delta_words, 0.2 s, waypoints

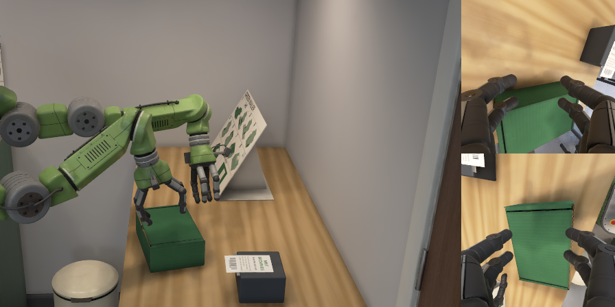R -142 713 1360, 27 96 7, -93 28 -25, 74, tips 18 -43 146, 18 46 147, -18 47 147, -18 -47 147. L -38 739 1506, 17 89 -42, 28 -45 -85, 60, tips 18 38 147, 18 -38 146, -18 -38 147, -18 39 146. Base. Camera 861, 2 37 93, 100 -4 0

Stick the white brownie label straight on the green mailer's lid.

R right 43 down 11 near 42 tipaway 3 cw 3 tipright 12 close 13t500502500i500488500m500488500r500512500 L up 1 open 1t500500500i500500500m500500500r500500500 B500500500
